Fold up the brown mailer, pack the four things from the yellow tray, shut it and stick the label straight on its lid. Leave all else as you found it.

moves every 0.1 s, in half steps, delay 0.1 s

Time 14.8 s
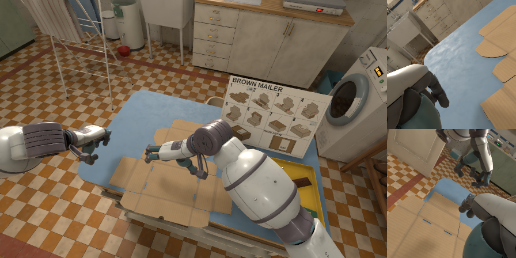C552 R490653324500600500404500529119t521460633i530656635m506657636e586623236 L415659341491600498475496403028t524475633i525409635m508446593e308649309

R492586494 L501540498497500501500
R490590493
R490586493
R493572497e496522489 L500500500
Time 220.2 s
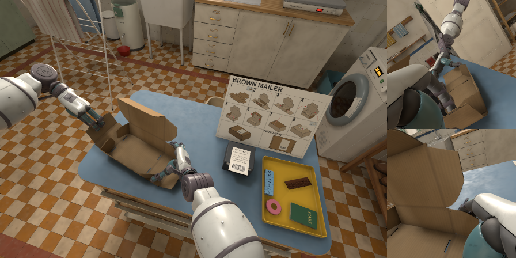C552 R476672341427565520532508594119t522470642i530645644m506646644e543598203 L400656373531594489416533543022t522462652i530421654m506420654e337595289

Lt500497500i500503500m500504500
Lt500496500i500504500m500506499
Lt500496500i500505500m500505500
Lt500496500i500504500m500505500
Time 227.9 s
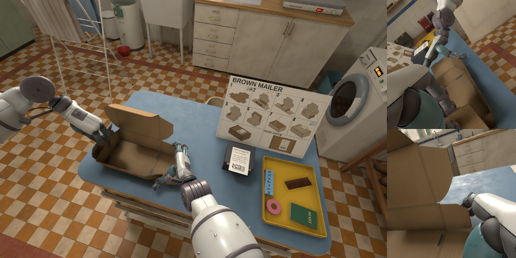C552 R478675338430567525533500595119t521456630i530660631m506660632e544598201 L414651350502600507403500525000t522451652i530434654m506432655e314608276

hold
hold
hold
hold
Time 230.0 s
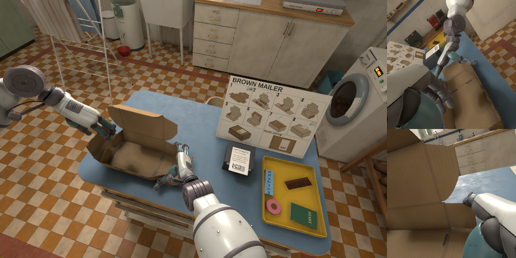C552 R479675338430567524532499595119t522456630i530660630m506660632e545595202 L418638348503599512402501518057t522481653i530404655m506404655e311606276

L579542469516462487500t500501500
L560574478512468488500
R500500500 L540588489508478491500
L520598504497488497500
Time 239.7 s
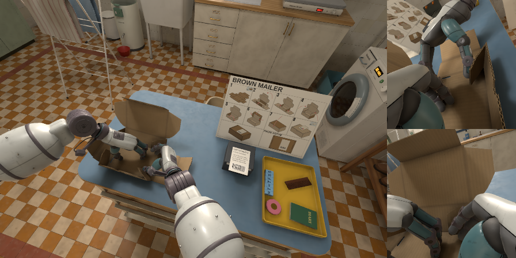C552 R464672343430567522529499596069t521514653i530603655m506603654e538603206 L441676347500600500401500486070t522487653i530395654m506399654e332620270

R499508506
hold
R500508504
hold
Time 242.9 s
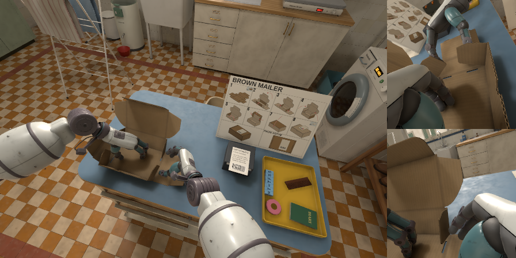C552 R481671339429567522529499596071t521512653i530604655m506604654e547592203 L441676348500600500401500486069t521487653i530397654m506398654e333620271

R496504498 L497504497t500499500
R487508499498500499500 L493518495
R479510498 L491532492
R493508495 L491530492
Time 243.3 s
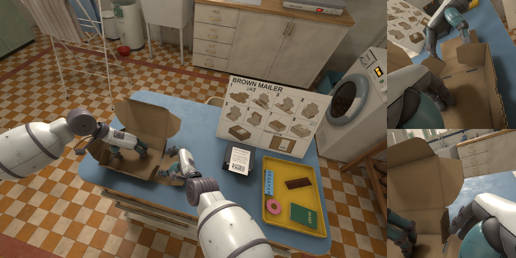C552 R480671339429567522529499596071t521512653i530604655m506604654e546592203 L441676347500600501401501486069t521487653i530397654m506398654e332620270

R518508493497500501500
R524506495
Lt502502501i501503501
Lm500501501
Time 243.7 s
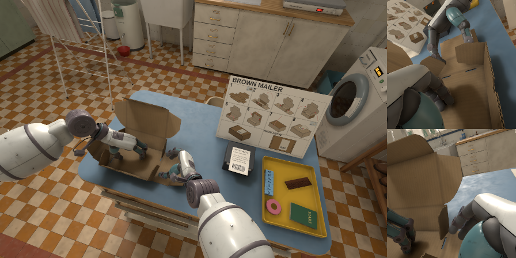C552 R481672337429567522530500596071t521512653i530604655m506604654e547591202 L440676347501600501401501486068t520485653i529396654m506397654e332621270

Lt502502501i501503501
R502498505 Li501504500
Lt503503501
Rt500496500i500503500m500503500 Li502504500
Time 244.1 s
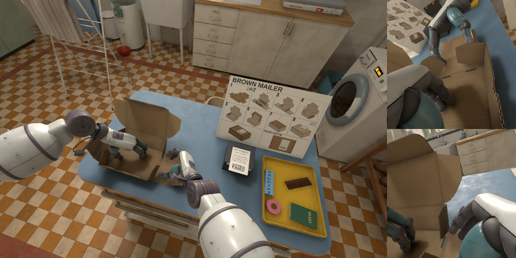C552 R481672337429567521529500596071t521512653i530604655m506604654e547592202 L440676347501600501401501486068t520485653i529396655m506398655e332621270

Rt500493500i500507500m500507500
Rt500490500i500510500m500509500 Lt504503500
R500500504t500489500i500510500m500510500
Rt500489500i500510500m500511500 Li501503500
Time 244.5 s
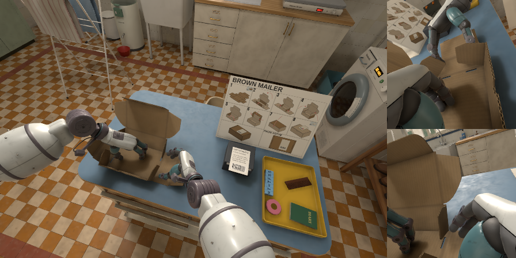C552 R481672337429567521529500596081t521508653i530609655m506609654e547592202 L440676347500600501401501486067t520485654i530397655m506398655e332621270

Rt501489500i500508500m500511500 Lt504504500m499499500
Rt501490500i500509500m500511500
Rt500490498i500510498m500510499 Lt505504501
Rt500490496i500511496m500510497
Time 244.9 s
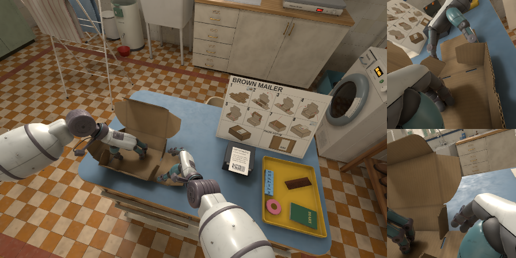C552 R481672337429567521529500596110t521493653i530622655m506623654e547592202 L440676347501600501401501486068t520486653i530398655m506398654e332621270

Rt500489494i500511494m500511495 Li500504500m500499500
Rt500489493i500511493m500511494
Rt500489493i500511492m500511493
Rt496489494i500511492m500511492 Lt505504500
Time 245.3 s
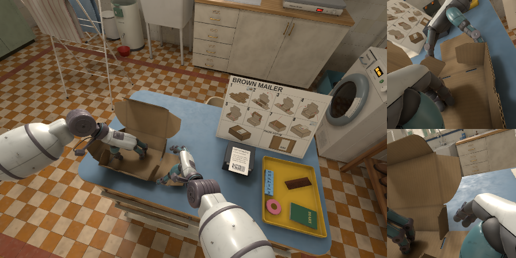C552 R481672337429567521529500596119t522480648i530636650m506637650e547592202 L440676347501600501401501486068t521486653i530398655m505398654e332621270

Rt499488493i500511491m500511491
Rt501489491i500511491m500510491
Rt502490491i500511490m500510491 Lt506504500
Rt501494493i500508493m500508493
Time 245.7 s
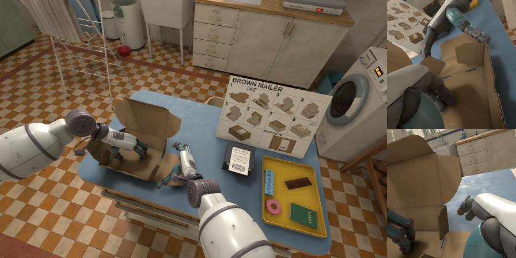C552 R481672337429567522529500596119t520462637i530652637m505653638e547591202 L440676347501600501401501486068t521486653i530398655m505398654e332621270

Rt500496496 Lm501499501
Lt506504501
hold
R500508511499496502500
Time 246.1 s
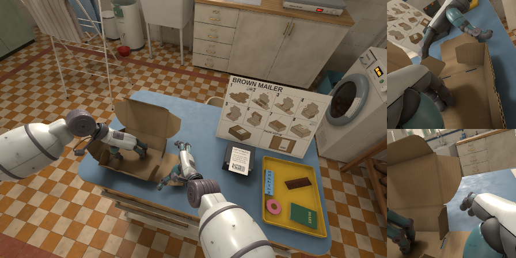C552 R481672337429567522529500596119t521456630i530660631m505661632e547591202 L440676347501600501401501486068t521486653i530398655m506398654e332621270

R497514523500490504500 Lt506505501
R492522529500486504500 Li499504500
R490524528500486504500
R487520525500488504500 Li499503500m500499500
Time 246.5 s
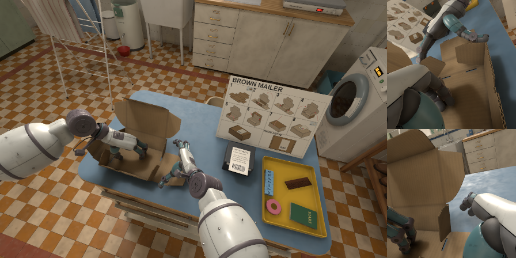C552 R481674340427566517523501597119t521456630i530660631m505661631e542600203 L440676347501600501401501486068t521486653i530398655m506398655e332621270

R479516519498490504500
R477512514499492502500
R478506510
R482506501 Lt506505500
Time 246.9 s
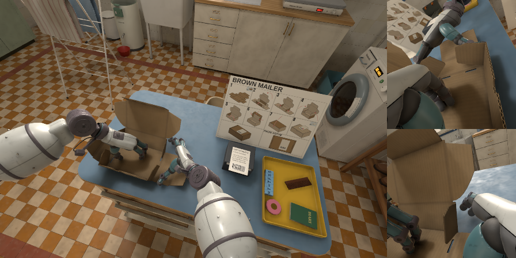C552 R476677344424564510515502599119t521456630i530660631m505661631e534607206 L440676347500600501401501487068t521486654i530398655m506397654e332620270

R486502492
R491502485501502498500
R492502483501504498500
R488500486500508500500
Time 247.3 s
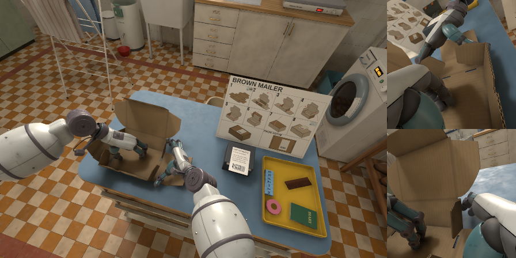C552 R474677342424565511516501599119t521456630i530660631m505661631e535607206 L440676347501600501401501486070t523488653i530398655m506397654e332621270

R484502491498512499500 Lt504503500i500502500
R472500499499514502500e524444526 Lt504502500
R457498508499510502500e517418557
R462500507499508502500e511402575 Lt503502500
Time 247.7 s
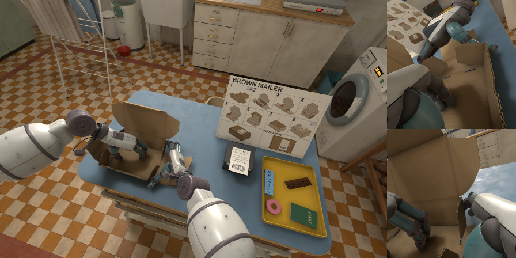C552 R469676341425564518524501597119t521456630i529660630m505661631e540600206 L440676347501600501401501486070t523488653i530398654m506397654e332621270

R486502503498508499500e508390578 Lt503501501m500500501
R513508499499510497500t505500500i501499501e505392570
R521506502t506500500e500420550 Lt504497501i500498501
Rt505500500e497460527 Lt504496501
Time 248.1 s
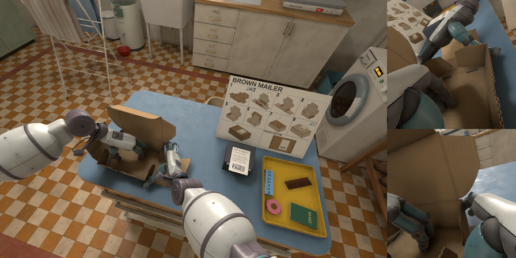C552 R468676340426564523530501595119t520455630i530660631m505661631e542581219 L440676347501600501401501486071t522491653i530401654m506398654e332621270

Rt501500500 Lt503496500i500497500
Rt499500500 Lt503495500i500496500
Lt503495500m500499500
Lt503494500i500496500
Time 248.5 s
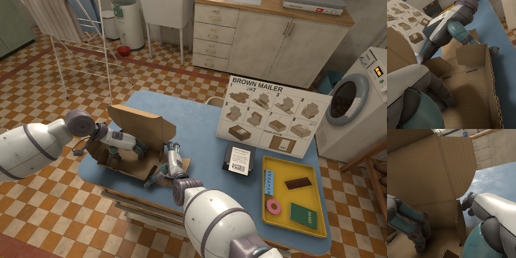C552 R469676341427564522530501595119t522455630i530659631m505661631e542577222 L439676347501600501401501486071t522490653i530400654m506398654e331621270

R503504503 Lt503493500i500495501
hold
Lt503493500
Lt503493500i500495500
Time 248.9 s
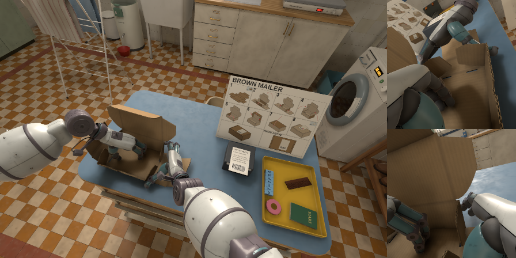C552 R469676341427564522530501595119t522455630i530659631m505661631e542577222 L439676347501600501401501486071t522489653i530399655m506396655e331621270

Lt503492500m500501501
Rt500501501i500499501m500499501
R496500505499502502500t500505503i500496504m500495504 Li500495500
R491494505499504502500t500507507i500492507m500492507 Lt502491500i500495500m500502500
R496490505500504500500t500510510i500490509m500490509
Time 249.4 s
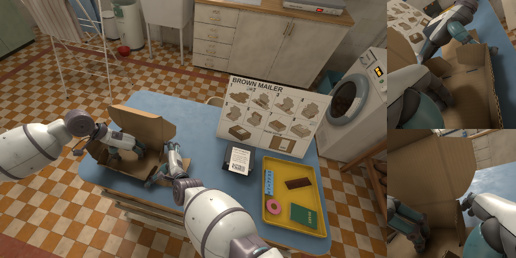C552 R469676341427564523531501595119t521457631i530658632m505659633e542576222 L439676347501600501401501486070t522488653i530398655m506397655e331621270

R500494504t503511510i500495505
R500498504498502499500t504505504i500498500m500500499 Lt501491500
R500500504t504501498
R502498505t504502501i500497502m500499500
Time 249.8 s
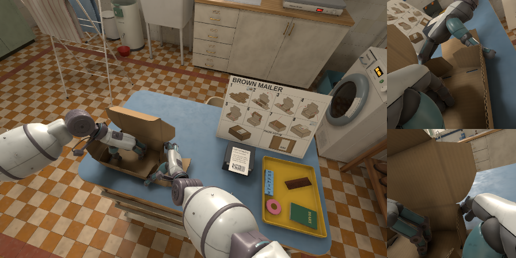C552 R469674340427564524532501595119t517465639i530650639m505650641e542571224 L439676347501600501401501486069t522487653i530398654m506397654e331621270

R502496505t503504503i500496503
R503496503t503505504i500496503
R503498503 Li501496500
Rm500499501 Lm500502500
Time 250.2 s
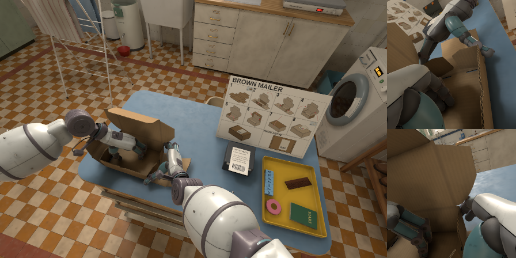C552 R469672340427564524532501595119t519466639i529648640m505650640e542569225 L439676347501600501401501486069t522486653i530398654m506397654e331621270

Lt500492500m499503501
Rt501501501
hold
hold
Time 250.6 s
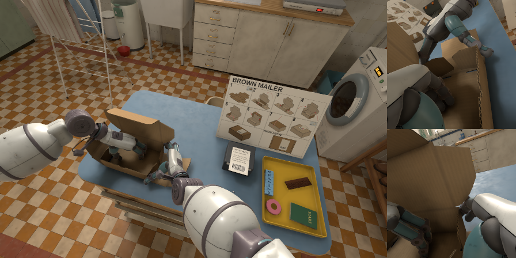C552 R469672340427564524532501595119t520468640i529647641m505648641e542569225 L439676347501600501401501486070t522486653i530396654m505397654e331621270

Rt501502501i501498501m500499500 Li500499501m500502501
R503504503t501502502 Li500500501
R504502502t500503502i500497502m500498501 Lt500492499
R504502502t500505502i500495503m500497502 Lt500492499i499501500
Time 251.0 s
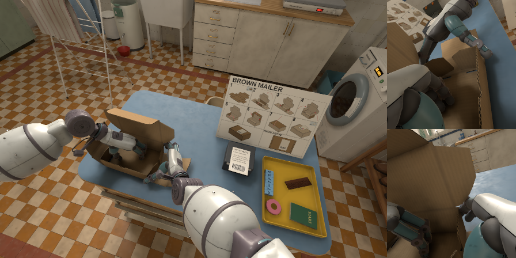C552 R469672340427564524532501595119t520469642i530646642m505648641e542569225 L439676347501600501401501486069t522486653i530395655m505398655e331621270

Rt500505502i500494503 Lm501502500
Rt500506503i500494503m500497502 L498530499499500502500i499502499
Rt500507503i500494503m500497502 Lt500493500
Rt500507503m500497502
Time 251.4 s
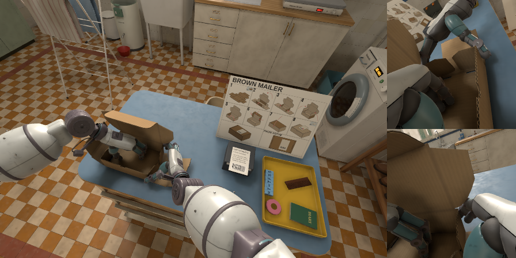C552 R469672340427564524532501595119t520473643i530642644m506645643e542568225 L440676347501600501401501486068t522485653i530395655m506398655e331621270

Rt499508503i500494503m500497502 L499530497i500502500
Rt499508503i500494503m500496502 Lt499494500
Rt499509503i500493504m500496502 Li500503500
Rt499508502i501495503
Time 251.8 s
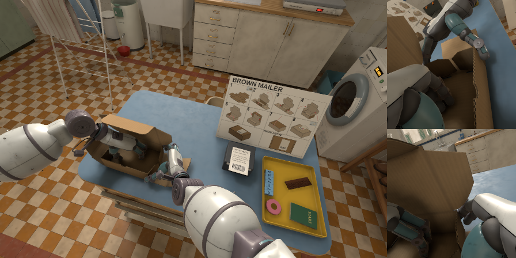C552 R470672340427564524532501595119t520477645i530638647m506640646e542568225 L440676347501600501401501486068t522486653i530396654m506398654e331621270

Rt498505502i500497502m500500501 Lm500501501
Rt498502501i500499500m500501500 Li500503501
R500504509t497499500i499500499m500502499
R500506509t501499499m500502498 Lt499494501i500503501m501500501
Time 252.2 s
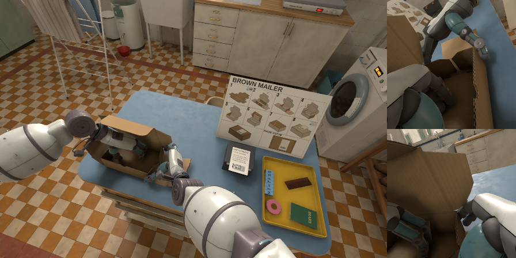C552 R470672340427564524533501594119t520478646i530638648m506638647e542568225 L440676347501600501401501486068t521486653i530397654m506398654e331621270

R500506509t505498499i500501499m500502498
Rt503499499i500502498m500502498 Li500504500
Rt501500499 Lt499495500
Rt498500499i500502499 Lm500499500
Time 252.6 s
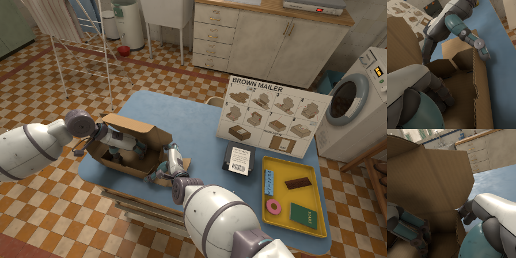C552 R469672341427564524532501595119t522474645i529639646m506641645e542569225 L440676347501600501401501486067t521485654i530397655m506399655e331621270

Ri501501499
Rt495500499 Lt499495499i500504499
Lt499496499m500499500
Rt497501499
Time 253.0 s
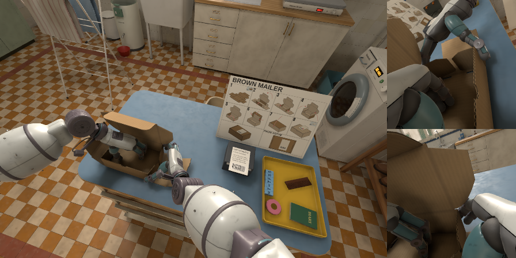C552 R469672341427564524532501595119t521474644i530641644m506642645e542569225 L440676347501600501401501486067t521485654i530397655m506398655e331621270

Rt500501499
Rt501500499i500502499m500502499 Lm500498500
R500506504t501500499
R499510506t503500500i500502499 Li501504500
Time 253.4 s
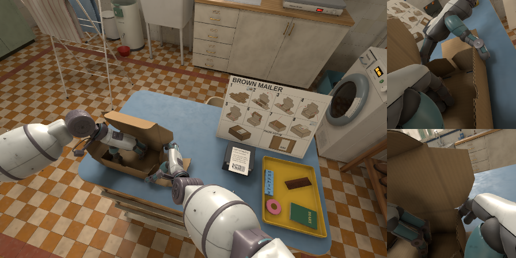C552 R469672341427564524533501595119t517474642i530642644m506643644e542569225 L440676347501600501401501486068t521486653i529397654m506398654e331621270

R498512506 Lt500496501
R498512506t504501500i500500501 Lm500498501
Rt503502501 Li501505501
Ri499498501 Lm499498501
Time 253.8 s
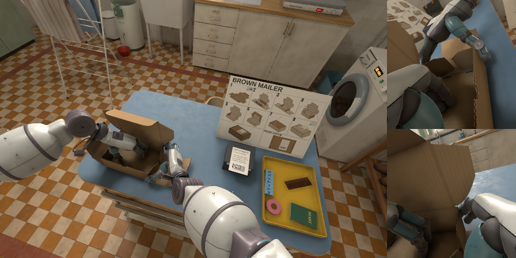C552 R469673341427564524532501595119t520474643i530644643m506644644e542570225 L440676347500600501401500485068t521486653i530398654m506398654e332621270

Rt501502501
Rt501503501 Lt500496500
Lt500497500i500503500
Rt501504501i500498500
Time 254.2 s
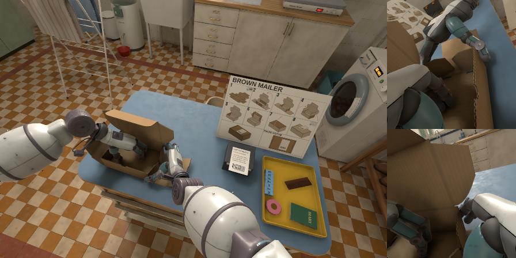C552 R469673341427564524532501595119t521475643i529643643m506644644e542570225 L440676347501600501401501486068t521486654i530399655m505397655e331621270

Li500504500m500502500
R499506506t500504502i500498501 Lt500495500i500506500m500506500
R500504504t500504502 L496530498t500491500i500509500m501509500
Rt500505502 L496522498t500488500i500512500m501512500
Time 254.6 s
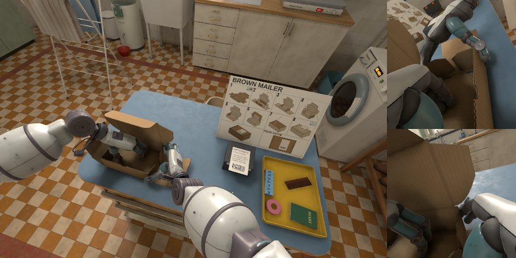C552 R469673340427564523532501595119t521476643i530642643m506644644e542570225 L440676347501600501401501486067t521486654i530399655m505398655e331621270

Rt498505502i500498501 L496512498502502501500m500511500
Rt498506502 L495498496512506497500t500489500i500512500m500505500
L494478493520508494500t501490500i500506500m500504500
Rt498506501 L490448489520504494500t501496500i500504500
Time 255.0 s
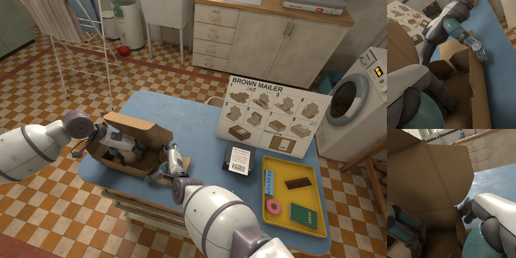C552 R469673341427564524532501595119t520478644i530642644m506644644e542570225 L439676346502600506401503488044t521475654i530411655m506412655e329622269

Rt496506501 L486422483518502495500t500500499m500501500
L488410473518500495500t501491498i500508498m500504499
R500508496t500502500 L486400472520502494500t500498500i500501500m500501500
Ri500497501 L474390480517510496500i500499500
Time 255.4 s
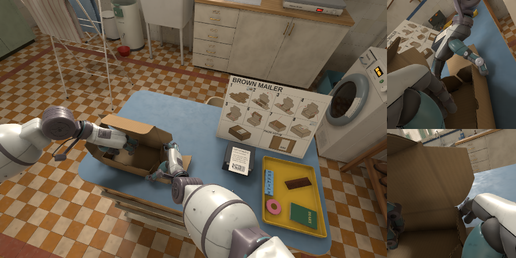C552 R469673341427564524532501595119t517483645i530643643m506644644e542569225 L437658343507598520401509490033t522469653i530417654m506415654e319621267

Rt503501500 L453392493509518500500m500498500
Rt503501500i500496501 L426410509496524500500
L402438525483528499500
Rt503501501 L383472539471528496500
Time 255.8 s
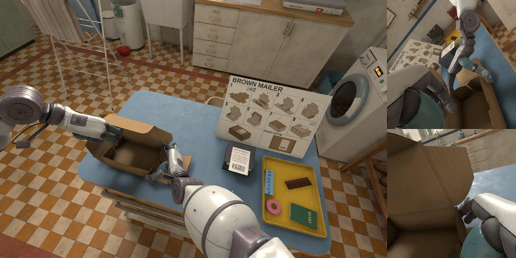C552 R469673341427564524532501595119t520482645i530643643m506644644e542569225 L428639342510596525401510501036t522470654i530414655m506414654e308613269

Rt499502501i500496502 L375496548466526494500
Rt503502501 L372516554464524489500
Rt498503501 L379528559469522482500
Rt503503501 L388552563474516474500
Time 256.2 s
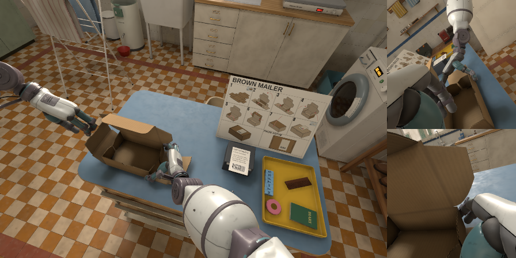C552 R469673341427564524532501595119t521482645i530642643m506644644e542569225 L404635350517598503403517517037t521471654i530414655m506413654e301605272

Rt498503500 L405574563482510466500
Rt503503500 L441602551487504464500
Rt498503500 L478618532490500467500
Rt502502501 L510614511491500476500
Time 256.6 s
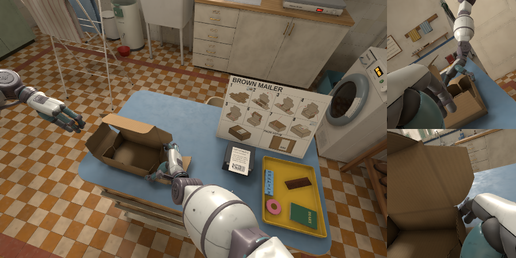C552 R469673341427564524532501595119t522483645i530643643m506644644e542569225 L385651363542590487413544521037t521471654i530414655m506414654e308607274

Rt497503501i499495502 L529592499493500482500
Rt503502501 L536562492497500488500
Rt498503500 L533542490499500493500
Rt503503500 L518522495
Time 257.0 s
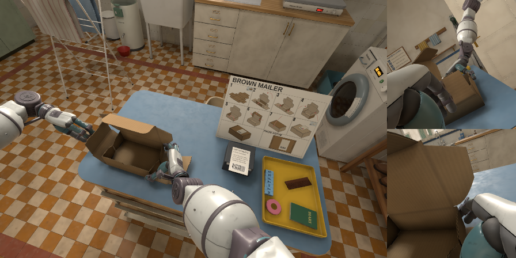C552 R469674341427564524532501595119t522482645i530643643m506644644e542569225 L391667363553583483419556519037t521471654i530414655m506414654e323611276

Rt498503500
Rt502502501 L498504499
Rt498503501i499494503
Rt503503501
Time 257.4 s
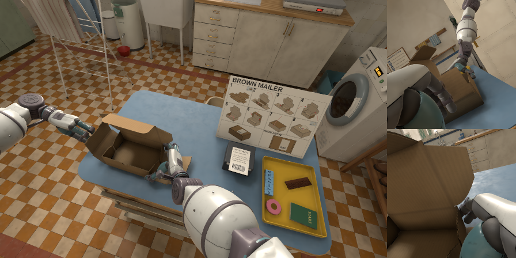C552 R469674341427564524532501595119t522482645i530643643m506644644e542570225 L393668362554583483420556519037t521471654i530414655m506414654e325612276

Rt498504501
R499502497t503503501
R498502495t498504500 L498502499
Rt503503500i499493502
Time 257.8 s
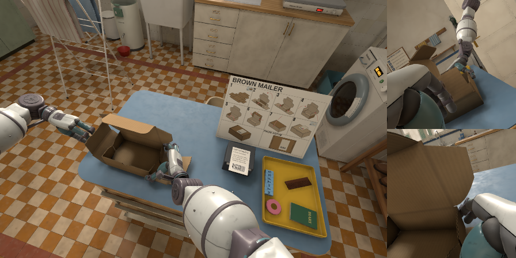C552 R469674341427564524532501595119t522483645i530643644m506644644e542570225 L393669362554583483419556519037t521471654i530414655m506414654e325612276

Rt497503500
R498500499t502502501
Rt497503501
Rt498504501i499492503m500499500
